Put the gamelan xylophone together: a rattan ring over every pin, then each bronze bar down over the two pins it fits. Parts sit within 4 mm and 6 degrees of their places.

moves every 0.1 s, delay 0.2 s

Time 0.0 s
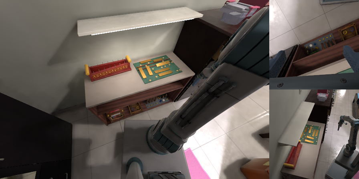C555 R613619342500600500400500500110e557520287

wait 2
R499501500500500501500
R497502501501501502500
R494504502501502503500
R492506503502502504500
R490507504502502505500e505501499
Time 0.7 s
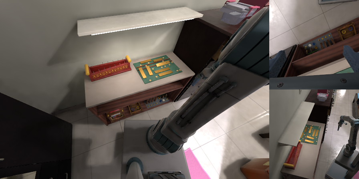C555 R612619343498600501400498501110e557520287

R488508504503503506500e507501498
R486509505504504508500e507501498
R484510506504505509500e508502499
R482510507504505510500e509502499
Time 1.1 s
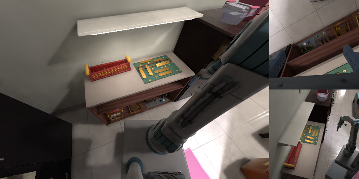C555 R607622344490599505401490505110e559520287

R481509508505506511500e510502498
R479508509506507512500e511502497
R478507510506508512500e511502495
R477505511506508513500e512502494
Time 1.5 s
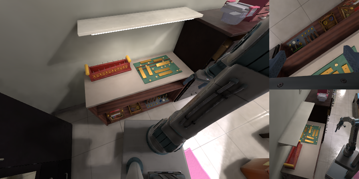C555 R600626347476596512404474512110e563521287

R477502511507509514500e513502493
R477499512508510515500e513502491
R477496513508510516500e514503490
R478493514509511516500e514504488
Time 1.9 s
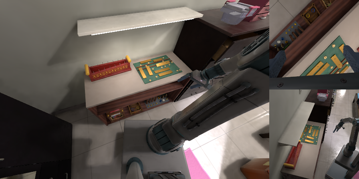C555 R590628352460588525413455521110e568522284

R480489515509512517500e514503486
R482485514509512517500e514503484
R483482515509513518500e515504482
R484480515508515519500e516505480
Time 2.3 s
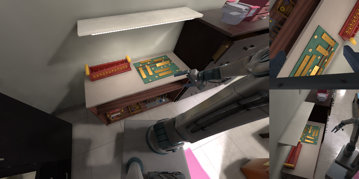C555 R581624358446572543431433527110e573523279

R484479515506517523500e521508477
R483478514503518528500e529513473
R483478513499520534500e537520468
R484477513495520537500e541526466
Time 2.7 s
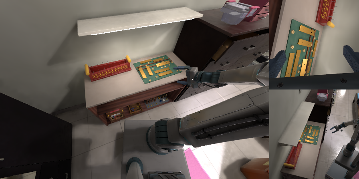C555 R574616364440550562462413532110e580525271

R487477514492519537500e541531466
R495477518490520533500e537533466
R504478520488522526500e529530469
R511481519487523518500e520523475
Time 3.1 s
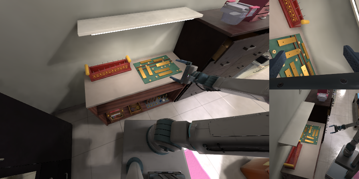C555 R568606370441524577520412543110e596535258

R516486515487522512500e513517481
R518489511487520508500e509514484
R518491506487519507500e507512487
R518491500487519506500e505510487
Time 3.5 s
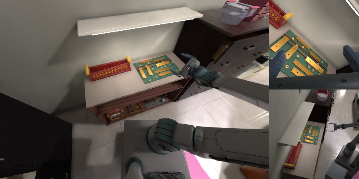C555 R573599377462528588555431546110e605545247

R517492495487518506500e504509487
R517492491487517507500e503509489
R515493488487516508500e503508490
R515493486487515509500e503507491
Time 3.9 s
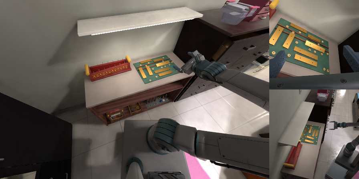C555 R580595377482543589573445541110e608550242

R514493484488515510500e503507492
R512493482488514511500e503508492
R510493481489513511500e503508493
R509493481490511511500e504508494
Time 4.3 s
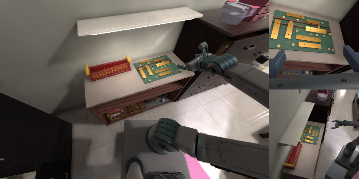C555 R586592371494557582588464532110e609553238

R507493482490510511500e504507495
R506493482491509510500e503507496
R504494483492508509500e502506496
R502495485493506508500e503506497
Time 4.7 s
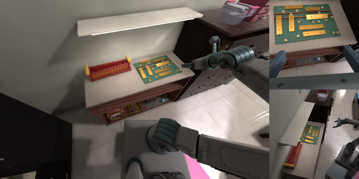C555 R589589362496569573596483521110e611557235

R501495487494505507500e503505498
R501496489495504506500e502504498
R501497492496503505500e501502498
R500498495e501502499
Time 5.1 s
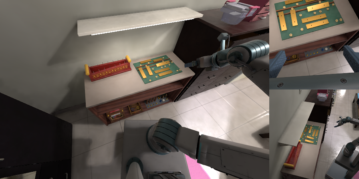C555 R590587356494575566599496513110e612560233

R499499497499501501500
hold
R500500500
hold
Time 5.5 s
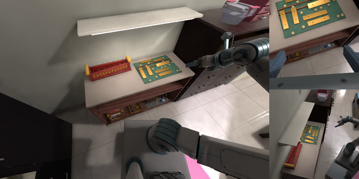C555 R590586354493576564599500511110e612560232

hold
B500500498
B500500489
B500500473
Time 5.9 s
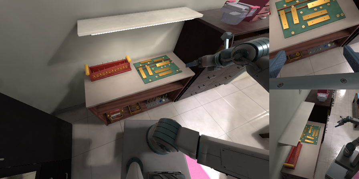C555 R590586354493576564599500511110e612560232

R501500499 B500500455
B500500441
B500500432
B500500429
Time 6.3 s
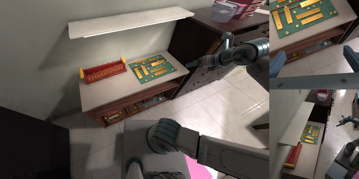C555 R591586354493577564599500511110e613560234

B500500430
B500500436
R500500500 B500500446
B500500460
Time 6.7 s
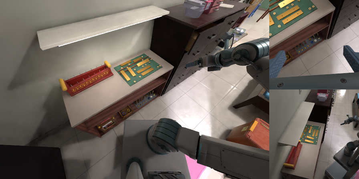C555 R591586354493576564599500511110e612560232

B500500477
R499500501 B503500492
B514500498
B529500495
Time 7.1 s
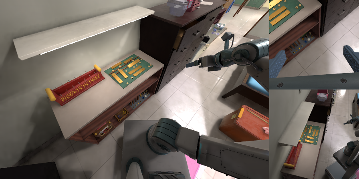C555 R591586354493576564599500511110e612560232

B543500490
B549499488
B545499489
B533500492
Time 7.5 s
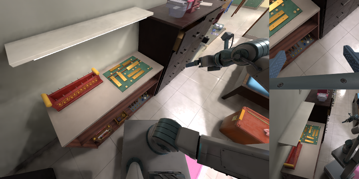C555 R590586354493576564599500511110e612560230

B517500498
B506500504
B503500513
B508500527
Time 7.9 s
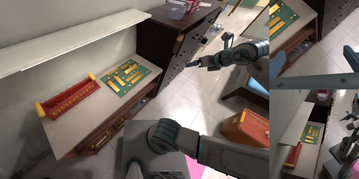C555 R590586354493577564599500511110e612560232

R499501502 B513500540
B518501551
R498500501 B521501559
B524501566
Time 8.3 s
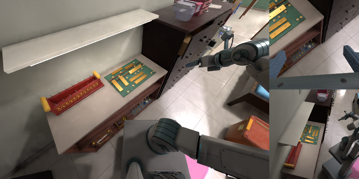C555 R590586354493576564599500511110e612560230

R499500501500499500500 B526502572
B528502579
B529502581
B529502581
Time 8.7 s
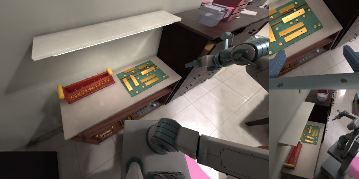C555 R590586354493576564599500512110e612560229

B529502580
B528502578
B526502573
B523502567
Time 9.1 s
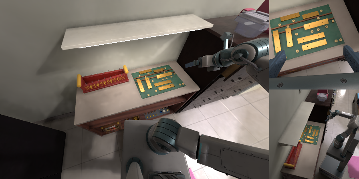C555 R590586354493576564599500512110e612560229

B521502558
B518501547
B514501536
B509501525
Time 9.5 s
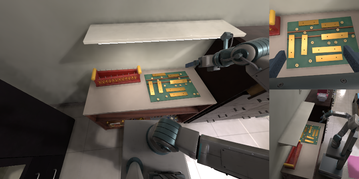C555 R590586354493576564599500512110e612560230

R501499498 B505501515
R501500499500501500500
R501500499
hold
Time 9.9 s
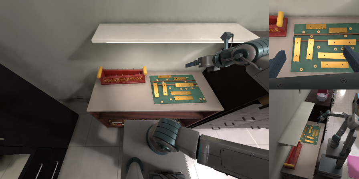C555 R590586354493576564599500511110e613560232

hold
hold
hold
R498512504 B500500500
R496525509499500500500
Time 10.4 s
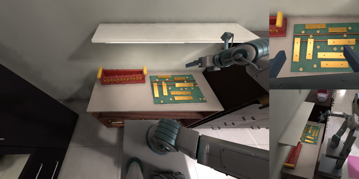C555 R590586354493577564599500511110e612560232

R494539514
R492549516498500500500
R492553517497501500500
R492553518497501499500
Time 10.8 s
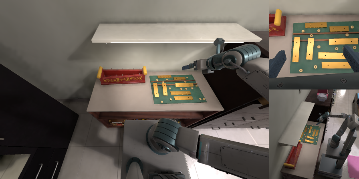C555 R589596357493577563599500511110e613560235

R491553519497500499500
R490552520497500500500
R488547526497501500500
R486540532497501500460e502494558
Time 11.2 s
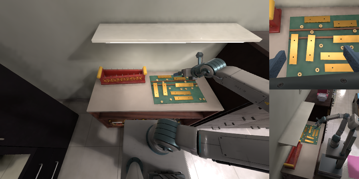C555 R585619365494580560599500510110e615556247

R483533538497501499460e502501563
R481530542497501499460e501508566
R480530544497501500460e500514566
R480531543497501500463e499520563
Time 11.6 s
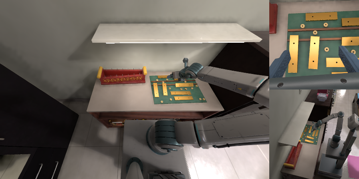C555 R579637378495583556600500509077e615554271

R481532543497500500500e497525560
R481533543498500500500e494528557
R482534541498501499500e492530553
R484533537
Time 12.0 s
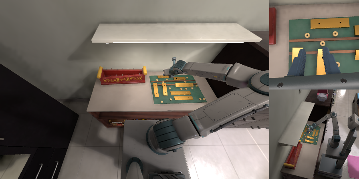C555 R570650396495585552600500508031e614562298

R489530525499500500500
R494524513
R498513504
R500504501
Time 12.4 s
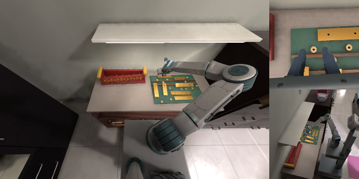C555 R564664411496587550600500508031e611573317

hold
hold
hold
R499508501
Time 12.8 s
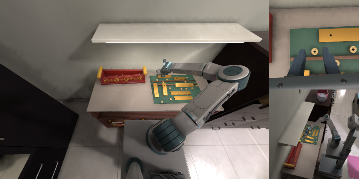C555 R563668412496587550600500508031e611576319

R499516503
R499523504e502518509
R499525504e502522510
R499527504
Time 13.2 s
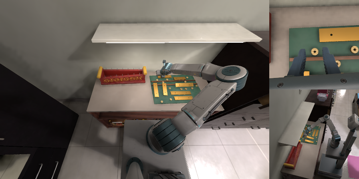C555 R563670412496587550600500508031e611578321

R499527505
R500523503
R500518501
R500510500
